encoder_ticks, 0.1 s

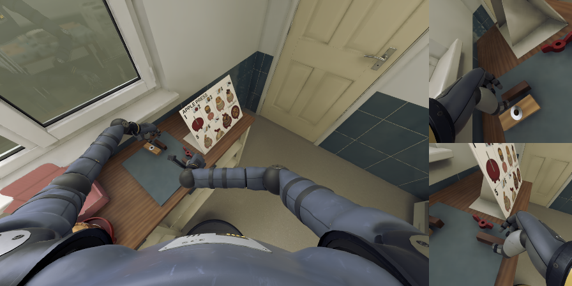R joints 42 -1 -95 80 -4 -82 141, 465 129 73, 29 41 -87, 81 -58 0, 18, tips 15 24 124, 15 70 125, 6 44 75, -10 40 66, -22 39 60. L joints 35 37 -33 55 73 -50 -46, 617 355 73, 0 1 -100, -82 58 1, 18, tips 15 -24 124, 15 -70 125, 6 -44 74, -10 -40 66, -21 -39 60. Torso joints 813. Base. Camera 122 1 753, 57 1 -82, 1 -100 0
2522,2041,968,2954,2000,1116,3651,18,15,24,124,15,70,125,6,44,75,-10,40,66,-22,39,60,2447,2469,1676,2678,2884,1478,1520,18,15,-24,124,15,-70,125,6,-44,74,-10,-40,66,-21,-39,60,813,0,0,2048

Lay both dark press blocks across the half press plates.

2493,2025,976,2893,1970,1158,3653,18,15,24,124,15,70,125,6,43,74,-10,40,66,-21,39,60,2442,2443,1679,2628,2887,1508,1488,18,15,-23,124,15,-70,126,6,-43,74,-10,-40,66,-21,-39,59,813,0,0,2048
